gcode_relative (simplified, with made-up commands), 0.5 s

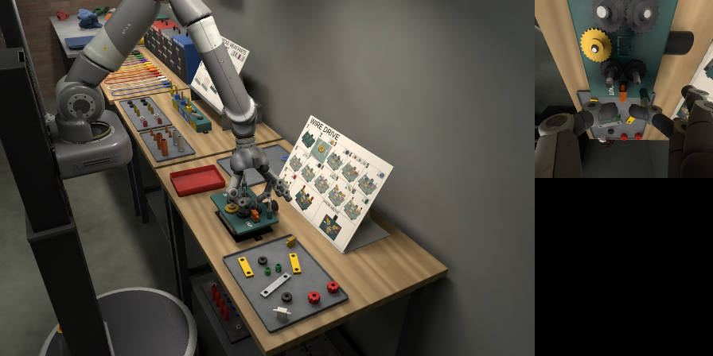R 463 -270 124, 0 -29 -96, 100 -2 1, 16, tips 0 -21 159, 30 99 174, 0 18 161, -30 100 174. Base. Camera -6 -1231 863, 40 75 -52, 89 -47 1

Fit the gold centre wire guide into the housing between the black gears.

G91 G1 X34.4 Y-59.2 Z26.8 A8.9 B-0.8 C-39.3 S19.1
M100 (thumb) 0.0 0.2 -1.0
M100 (index) 0.0 15.8 -12.3
M100 (middle) 0.0 -1.2 -0.5
M100 (ring) 0.0 16.0 -11.9
